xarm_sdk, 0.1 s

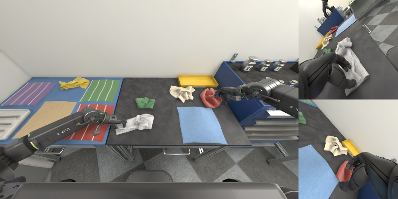R 495 -409 953, 0 0 -100, 98 18 0, 44, tips 13 11 104, 18 67 105, 3 68 105, -11 68 102, -23 70 92. L 395 180 816, 1 -1 -100, -34 94 -1, 31, tips 12 -18 105, 19 -62 106, 5 -61 105, -8 -34 55, -18 -33 50. Base. Head 0 50. Camera 128 -2 1397, 64 0 -77, 0 -100 0
right.set_servo_cartesian([494.9, -409.4, 953.0, 179.8, -0.1, 100.2])
right.set_gripper_position(468)
right.move_thumb(12.5, 10.8, 104.2)
right.move_index(17.5, 67.4, 105.4)
right.move_middle(3.4, 68.1, 105.4)
right.move_ring(-10.6, 68.3, 102.1)
right.move_little(-23.0, 70.1, 91.8)
left.set_servo_cartesian([395.0, 180.4, 815.6, -179.4, 0.1, -159.9])
left.set_gripper_position(326)
left.move_thumb(12.4, -17.9, 104.6)
left.move_index(19.5, -61.7, 105.5)
left.move_middle(5.3, -60.9, 105.5)
left.move_ring(-8.3, -33.7, 55.3)
left.move_little(-17.7, -33.0, 49.9)
base.move(0.0, 0.0, 0.0)
head.move(-0.1, 50.1)

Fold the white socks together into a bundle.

right.set_servo_cartesian([496.0, -408.9, 952.7, 180.0, -0.1, 100.3])
right.set_gripper_position(470)
right.move_thumb(12.7, 10.5, 104.2)
right.move_index(17.5, 67.9, 105.5)
right.move_middle(3.4, 68.0, 105.4)
right.move_ring(-10.6, 69.0, 102.1)
right.move_little(-22.8, 70.6, 91.6)
left.set_servo_cartesian([394.4, 181.6, 809.2, -179.7, -0.1, -160.0])
left.set_gripper_position(319)
left.move_thumb(12.5, -19.3, 104.5)
left.move_index(20.0, -58.2, 105.5)
left.move_middle(5.2, -59.3, 105.3)
left.move_ring(-8.4, -33.9, 55.1)
left.move_little(-17.2, -33.0, 49.9)
base.move(0.1, 0.0, 0.0)
head.move(0.0, 50.1)
